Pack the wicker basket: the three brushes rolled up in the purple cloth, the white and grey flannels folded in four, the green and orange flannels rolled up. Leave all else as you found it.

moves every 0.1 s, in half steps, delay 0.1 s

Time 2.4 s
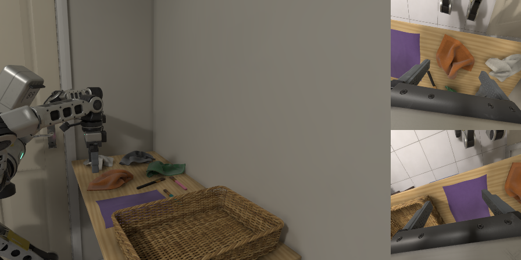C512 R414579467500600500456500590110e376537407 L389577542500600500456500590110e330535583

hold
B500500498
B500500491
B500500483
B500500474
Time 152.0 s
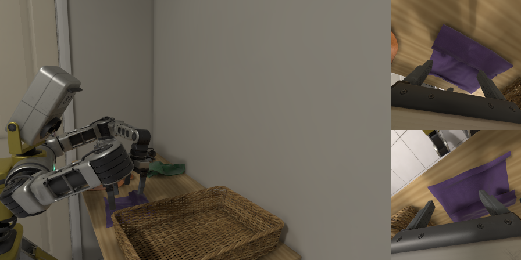C512 R429616474509600503479499598100e451553405 L441615499485598491565503424100e398562556

R491510516502480492500 L495510484491524513500
R491510516502480492500 L495510484491524511500
R490508515502482492500 L495510484490524510500
R490512515502482492500 L495514484490522510500
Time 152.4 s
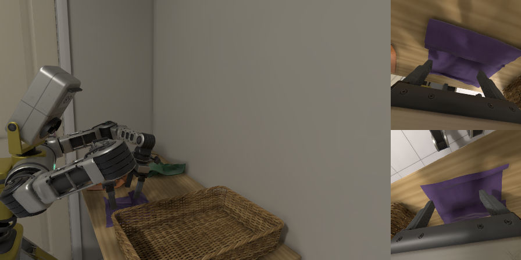C512 R427618477515599506465499594100e451552409 L440617495474596487549502413100e401567553

R492536523500488496500 L495536479493514508500
R492558527 L495554477e512524486
R496550520500500500500 L497550485
R498526508 L498530495
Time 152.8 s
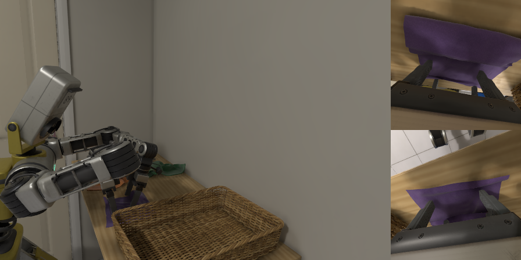C512 R425626482517598507458500591100e453554417 L439625491468594486541500409100e404572549

R500510500 L500514500
hold
hold
hold
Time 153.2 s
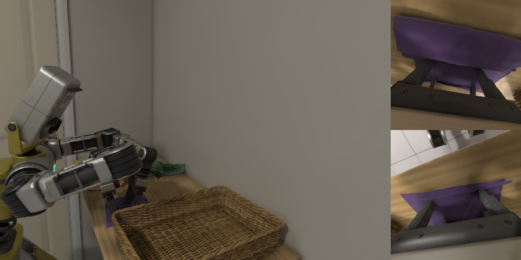C512 R425628482517598508458500591100e453556419 L439628491469594486542500409100e405574549

hold
R500502500
R500504500
R500504500
R500504500
R502504501
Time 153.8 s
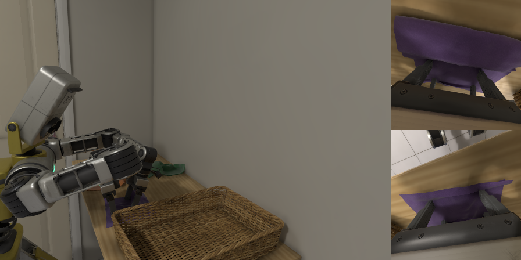C512 R425629482517598508458500591100e454556419 L439628491469594486542500409100e404574549

R502504501
R502506501
L500500500
R500504500
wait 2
L507500504504500493500
L515502506508500486500
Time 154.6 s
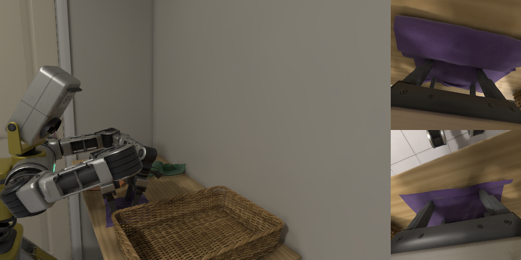C512 R425629482517598508458500591100e454557419 L439628491469594486542500409100e404574549

L517502507507500483500
L516502509507500483500
L516500509507500488500
L517500507505500491500
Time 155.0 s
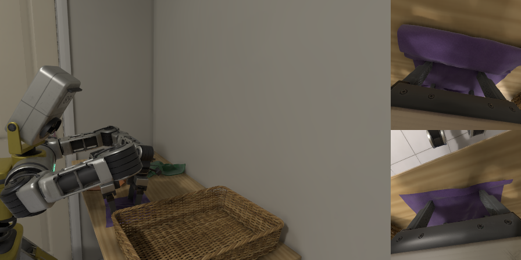C512 R425629482517598508458500591100e454557419 L442628493481598491542500409100e404572550

L517500507504500493500
L517500507503500495500
L517502507503500495500
L516502509501500494500
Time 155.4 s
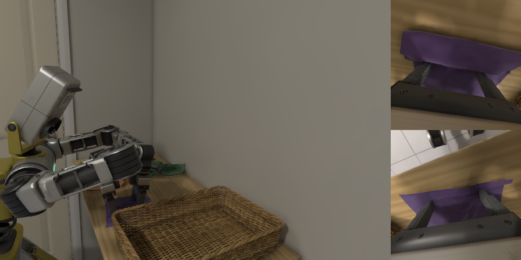C512 R425629482517598508458500591100e454557419 L446628494486599494542501409100e404571550

L516500509502500492500
L515500506504500493500e499492497
L510500503e500492496
L504500502e497494501
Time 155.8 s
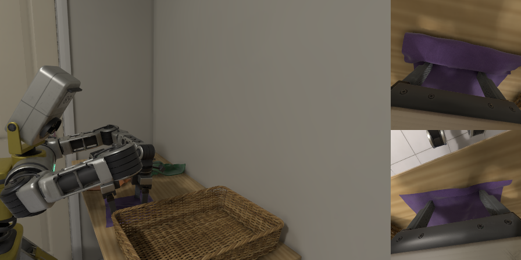C512 R425629482517598508458500591100e454557419 L449628495490599496542501409100e404570549

hold
hold
hold
R500486500 L495486502
R501470498497502501490 L489474503498498499490
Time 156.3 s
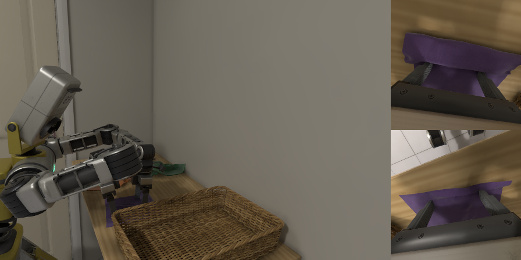C512 R425629482517598508458500591100e454557419 L449628496490599496542500409100e404570549

R504470489498512504460 L482472508499486497490
R506478476500524509500 L476478514502472496470
R509482471498532512500 L476480519505464496500
R509484471497534514500 L475482520505464496500
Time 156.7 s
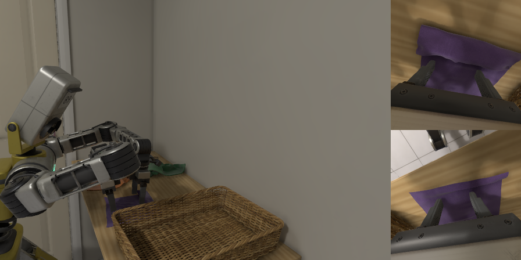C512 R426624480514599506467499594060e453555415 L445623498493600496552500414075e401566553

R508484473498532512500 L477482521505464496500e476472523
R509484471498532512500 L478482520505464496500
R509484471498532512500 L476480519505464496500
R508484473498532512467e490496465 L476482519505464496467
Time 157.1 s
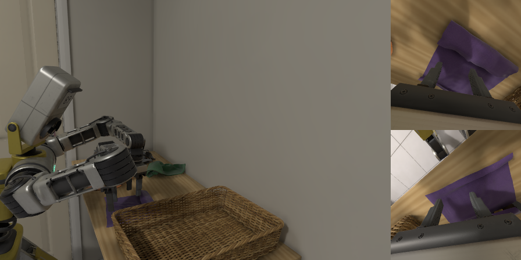C512 R428620473505600501491499600060e452556406 L440619502498600498573500432060e396561559

R505490478499532506500 L474490513504464497500
R504498484499532502500 L474498506502466501500
R503502486498532499500 L473500503500468500500
R503500486498532499500 L474500502500468500500
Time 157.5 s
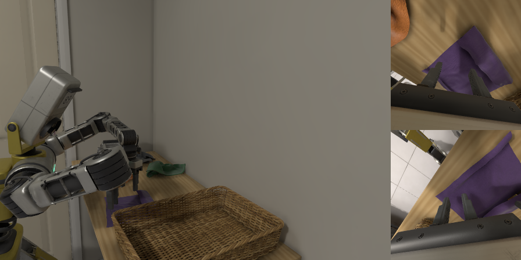C512 R430618469500600500516500599027e450555400 L435616505500600500589500454060e391557562

R503500486500530500500 L474500502500468500500e486486508
R503500486500532500500 L474500502499468502500e484484507
R503500486500532500500 L474500502499470502500
R503500486500532500500 L473500503500470500500
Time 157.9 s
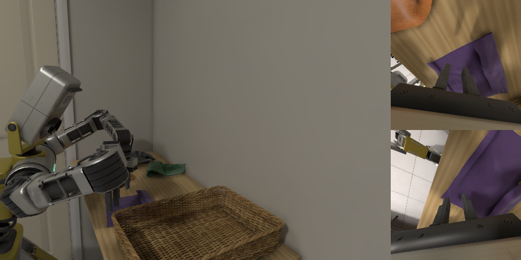C512 R430618465500600500539500592027e449555397 L429616505500600500597500477027e388554564

R503500486500532500500 L473500503500468500500
R502500488500532500500 L474500502500468500500
R502504492500532500500 L477504496500470500500
R501508494500530500500e494494494 L481508494500474500500
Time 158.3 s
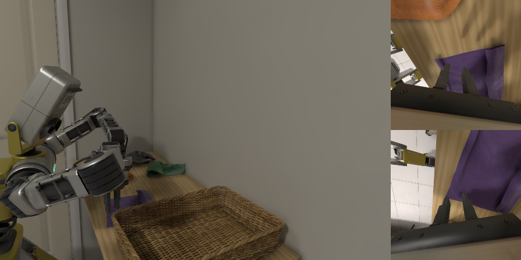C512 R431618462500600500561500580027e448555393 L423616506500600500600500500027e385553567

R500508496500530500500 L483508493501476503500
R500508496500532500500 L482508492499476502500
R500508496500532500500 L482508492500474500500e496486495
R500508496500532500500 L482508492500474500500
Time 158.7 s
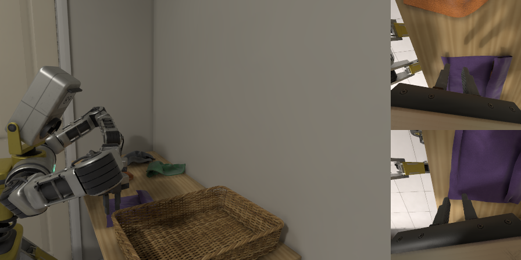C512 R431620461500600500578500563027e447555392 L419618504500600500598500520027e384551566

R500508496500532500500 L482508492500476500500
R502508496500530500500 L483510493500478500500
R501504498500518500500 L489506496500486500500
hold
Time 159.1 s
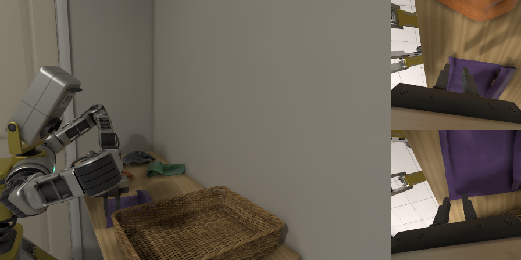C512 R431621460500600500591500542027e447555391 L415620503500600500593500538027e383549566

hold
hold
R499518502501500498500 L498522492500500500503
R499532502 L497540485
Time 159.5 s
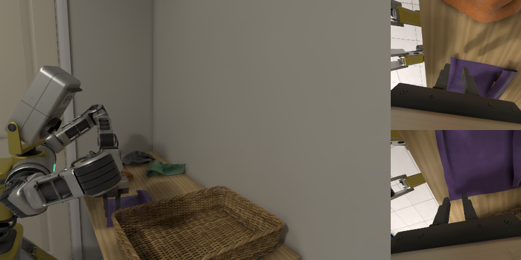C512 R431622460500600500592500540027e447555391 L414621502500600500592500540027e383549566

R499530502 L497536489502500501500
R499518502 L499522497
R500514500 L500514500
R500514500 L500512500e501500498
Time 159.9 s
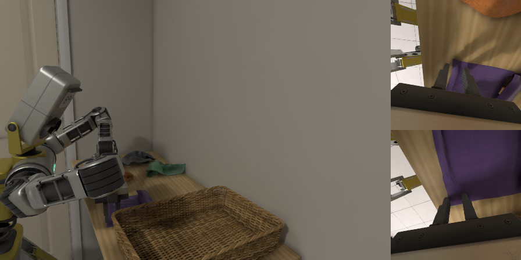C512 R431628461501600500592500540027e449557393 L414628500500600501592500540030e387552564

Le499498497
Re498494499 L500502500
hold
hold
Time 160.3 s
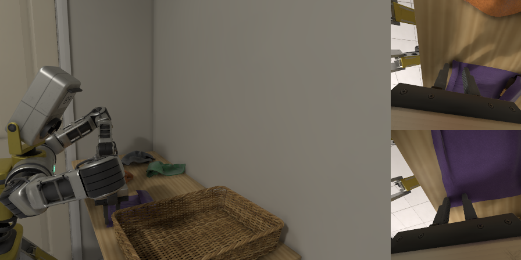C512 R431629461501600500592499540027e449557393 L414629500500600500592500540030e387552563

L500500500500500500497
R500502500 L500502500
R500504500
R500506500 L500504500
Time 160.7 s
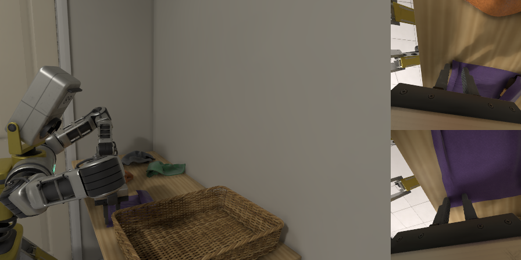C512 R431629461501600500592500540027e449557393 L414629500500600500592500540027e387552563

R500506500
R500506500 L500502500
R501506498 L500502500
L500504500
R500506500500500500492 L500504500499500502495
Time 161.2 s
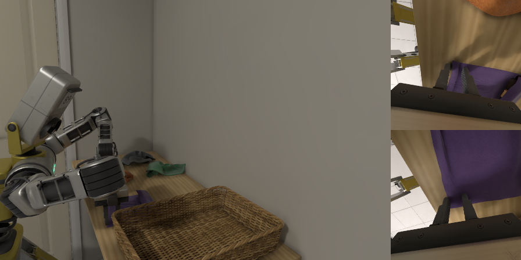C512 R431630461500600500592500540027e449557393 L414630500500600500592500540027e387552563

R502506501
R506506501500500500495 L502504501500500500491
hold
R506504501500500500495 L502504501500500500497
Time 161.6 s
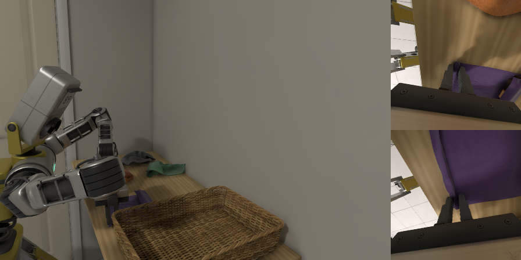C512 R431630461500600500592500540015e449557393 L414630500500600500592500540013e387552563

R508504502 L504504502
R507506504501500498497 L504504502499500502496
R505506503 L504504502
R506506501 L504504502
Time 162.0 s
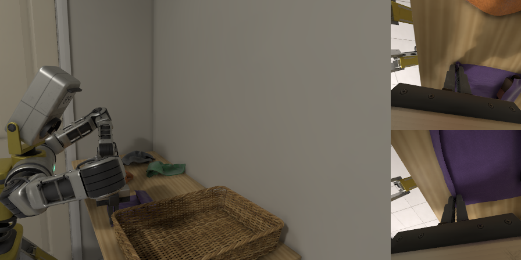C512 R432630461500600500592500540005e449558393 L414630501500600500592500540006e387552563

R508504502 L504504502
R508506502 L504504502
L503506504500500500490
hold
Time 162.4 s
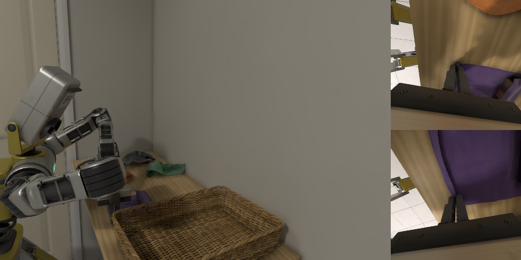C512 R433630462501600500592499540005e449558393 L415630501500600500592500540006e388553564

L501508503
hold
L501506503
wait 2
R505488503499498502500 L504492505502498501500
R509472505 L508476507502496501500
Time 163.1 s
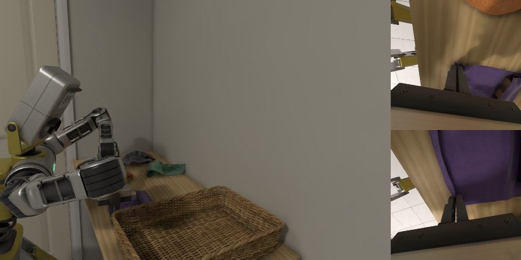C512 R433630462501600500592499540005e449558393 L415629501500600500592500540002e387553564

R511464506500498500495 L511468506501496498500
R511462506500498500500 L511464506
R518460508499498502500 L518462510499498502500
R527458513498500504500 L525458512498498504500
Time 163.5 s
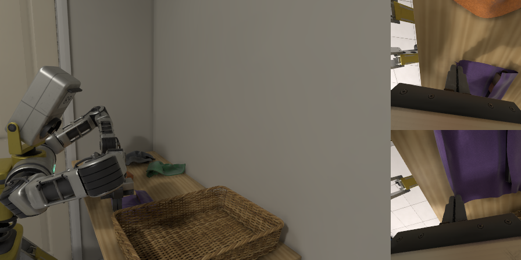C512 R435623463500600500591500542002e448556393 L417623502500600500591500542002e385550564

R531458515498500504500 L531456515498500504500
R532458517498500504500 L532458516498500504500e496492498
R539460521498500504500 L539462519497500505500e500492496
R548464524498500504500 L547466523
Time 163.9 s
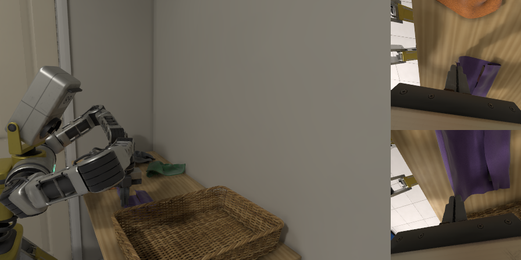C512 R442613466497600499591503542002e448553395 L423614505497600499590503542002e384549565

R553468525497500505500 L552468526500500504500
R552470526e504490534 L552468526500500504500
R554480527498500504500e505492537 L554478527498500504500
R557490529498500504500 L557490529498500504500
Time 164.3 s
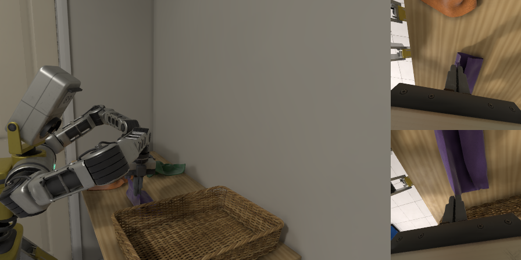C512 R453606472493600497591507542002e449552401 L434606511494600498590507542002e386549563

R560498528498500504500 L561498531498500504500
R560500528498500504500 L559500530498500504500
R554510527498500504500 L554510527498500504500e526516478
R550522525498500504500 L550522525e527518476
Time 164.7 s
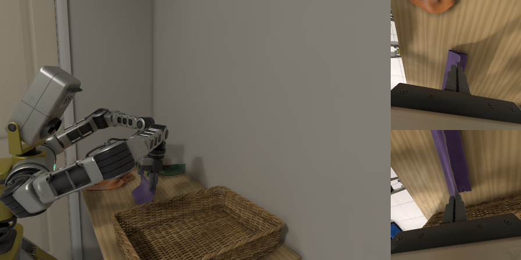C512 R465604478490599495590511542002e451553411 L447604517490599496590511542002e392553559

R548528524 L548528524500500504500e527526476
R548528524499500502500 L547530526e528530474
R541534520499500502500 L541534520499500502500e523528479
R534540517 L534538517
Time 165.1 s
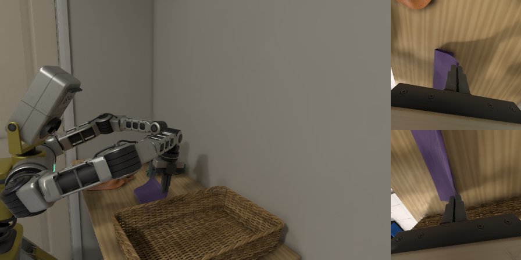C512 R476610483488599494590514541002e454557421 L457610523487599495590514542002e398559553

R531540515 L530540516
R531542515501500498500 L530542516501500498500
R529546514503500495500 L528548515504500493500
R524548511503500490500 L524548511505500491500
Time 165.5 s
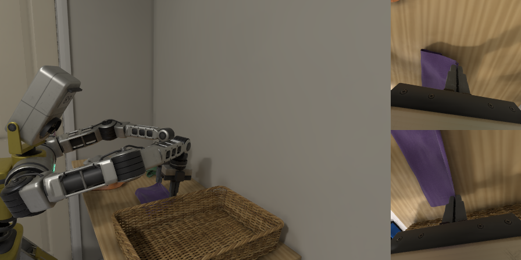C512 R483618487487599494590514541002e455562427 L464618526487599494590514542002e402565550

R513532505502500492500 L514530508504500493500
R504510502502500496500 L505510503
R500500500
hold
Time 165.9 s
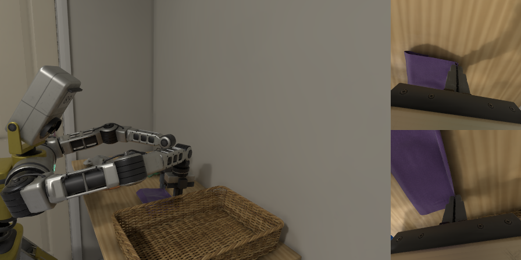C512 R486625489492600496590509542002e456565428 L468625528492600497590509542002e403568550

hold
R506502501501500498500 L504502502499498497500
R511506504503498495500 L509506505501498494500
R512508507504498493500 L511508506504500493500
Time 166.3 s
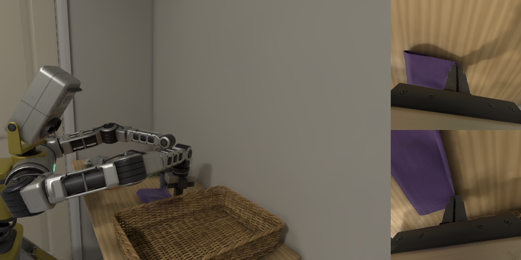C512 R487626489493600497590508542002e456566428 L468625528493600497590507543002e403568550

R513506505502498492500 L511508506504500493500
R513506505502498492500 L509508505502498492500
R511506506504500493500 L509506505501498494500
R507504504 L507504504
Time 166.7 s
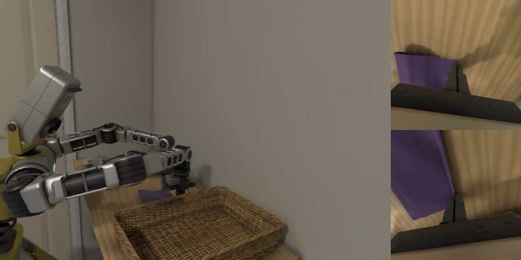C512 R490627490499600499590502543002e456566428 L470627529499600499590501543002e402569551

L502502501501500498500
hold
hold
hold
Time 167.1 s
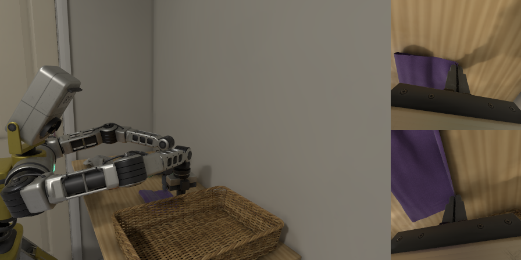C512 R490627491500600500590500543002e456566427 L471628530500600499590500544002e402569552

R500502500501498498511 L500500500500500500511
L500500500503500499500
R500502500502500496500 L500502500504500497500e498490499
R499502502502500496500 L500502500502500496500
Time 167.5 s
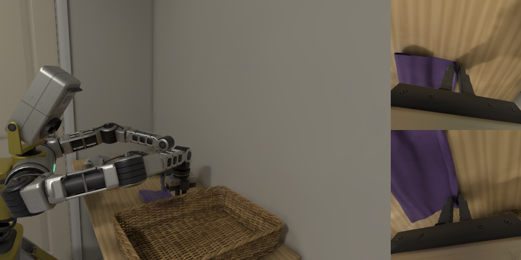C512 R490628491501600501590499544013e456566427 L471628530501600501590499544013e402569552

R498502499502500496500 L500500500502500496500
R500502500500500496500
R502504501501500494500 L503502499503500495500
R503504504504500493500 L505506503502500492500
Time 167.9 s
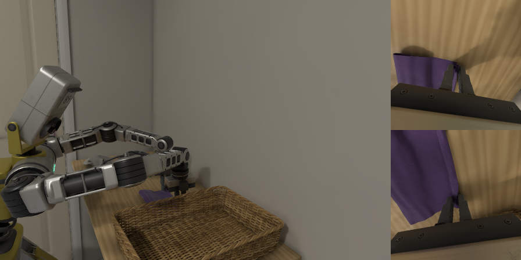C512 R490628491504600502590496544013e456566425 L471628530503600502590496544013e402567552

R509502505504500493500 L509504505504500493500
R517500507503500495500 L514502508503500495500
R518500510502500496500 L518500508503500495500
R518500510503500495500 L518500510503500495500
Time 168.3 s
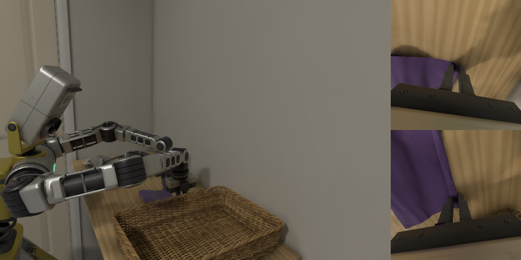C512 R493629492509600504590491543013e456566425 L473629531508600504590491543013e401567553

R518500510503500495500 L516500509
R518500508503500495500 L518500508502500496500
R518500510503500495500 L518500508501500494500
R518500510503500495500 L517498507502500492500
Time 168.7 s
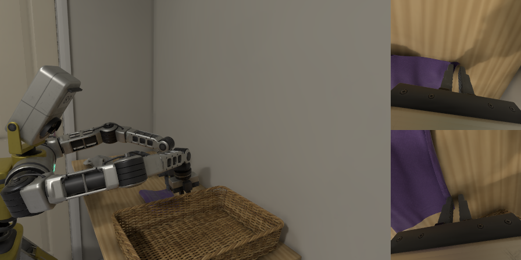C512 R497629494512599506589486543013e456567427 L477629533511599506589487543013e402568551

R518498510503500495500 L516498509503500495500
R518496510 L516498509502500496500
R513486505501500498500 L512486507502500496500
R504472502 L506472501501500498500
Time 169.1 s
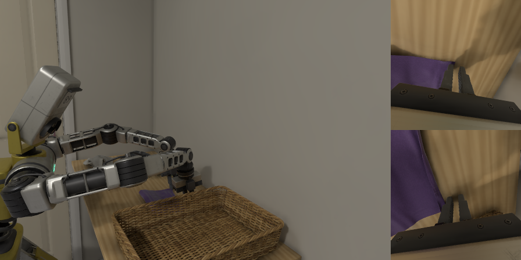C512 R500628496515599508589483543013e456567429 L481628535515599507589483543013e403569550

R489452494e494470494 L490452492499500502500
R478444490499500502500e491462488 L479442488498500504500e487462502
R484460491 L482460495
R495486497499500502500
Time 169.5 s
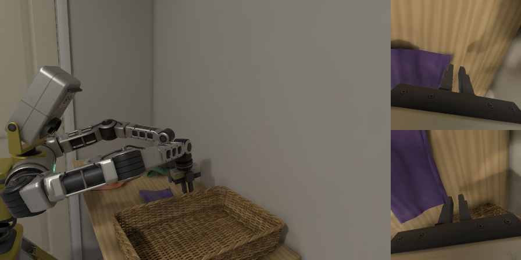C512 R498618495515599508589483543013e455562428 L479618533515599507589484543013e402564550

L500502500
hold
R496500498500500500494 L497500496500500500494
R483506493498500504500 L486506488498500504500
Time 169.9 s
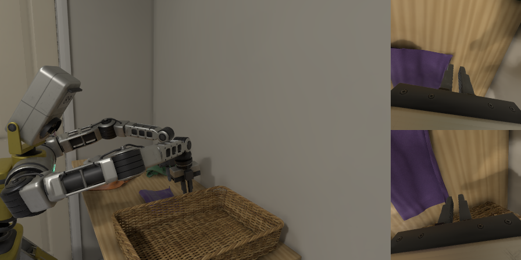C512 R498617495514599507589484543013e455561428 L478617533514599507589484543011e401563550

R468510487496500507500 L472510480496500507500
R461510483495500509500 L464512473495500509500
R461512483495500509500 L464514473497500510500
R467526486495500509500 L470526479497500510500
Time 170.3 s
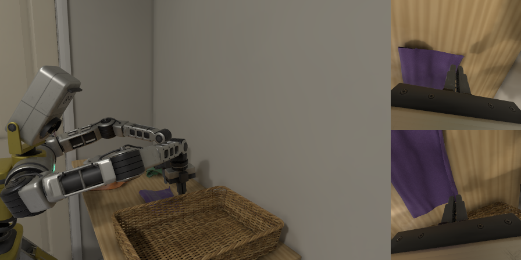C512 R491619492509599504589490543004e455561425 L472619529509599504590490543004e400562552

R475538488496500507500 L477538487496500507500
R488536493497500505500 L487534495
R495524497 L495522497499500502500
R498518499 L498518499e501502498
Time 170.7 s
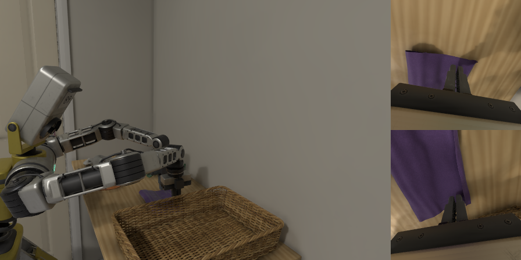C512 R486626490505600502590495544004e456563422 L468626526505600503590494543004e400565554

R500516500 L498518499
R500510500
hold
hold
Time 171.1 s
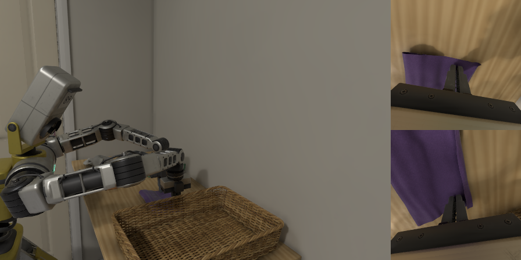C512 R486629490505600502590495544004e456564423 L468629526505600503590495543004e400565554

hold
R500502500
R500504500
R501504498500502500500 L502500501
R501504498
R500504500
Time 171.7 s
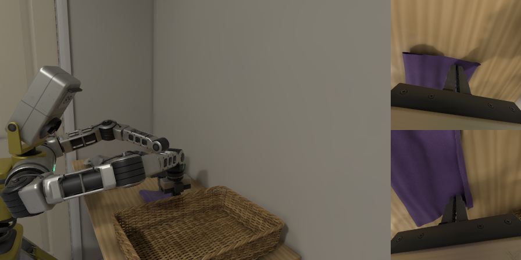C512 R486629489505600502590495543004e456565422 L468629526505600503590495543004e400565554

R502504501502500501510 L500500500498502499510
R505506503 L504500502
R507506504500500500513 L509500505500500500518
R511506506 L511502504
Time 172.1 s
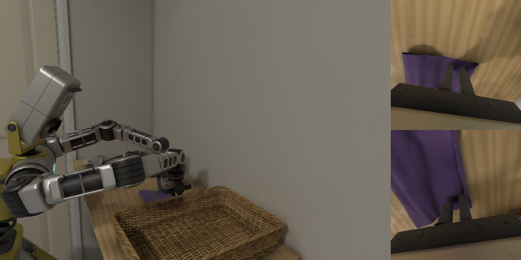C512 R487630490505600503590495543014e456565422 L468629526505600502590495543014e400566554

R511506506500500500509 L511502504500500500510
R511504504 L511500506
R511504504500500500510 L511500506500500500510
R512504507 L511502506
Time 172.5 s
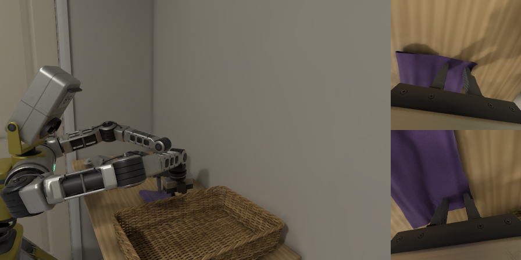C512 R489630491504600502590495543034e456566424 L470629527505600502590495543034e401567553

R511504506501500498510 L511504506500500500510
R511504506 L513504505
R511504506500500500510 L511502504500500500510
R512502507 L511502506
